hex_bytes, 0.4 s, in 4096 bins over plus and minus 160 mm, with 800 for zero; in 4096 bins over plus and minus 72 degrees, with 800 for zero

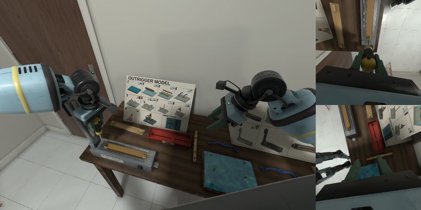R 205 371 325, -44 88 15, 30 -1 95, 50. L -259 416 349, -15 99 4, -44 -3 -90, 33. Base. Head -10 41. Camera 642, 0 66 76, 100 0 0

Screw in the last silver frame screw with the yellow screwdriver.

80080080080080080073D8107E4800804806D49FFF800800800800800
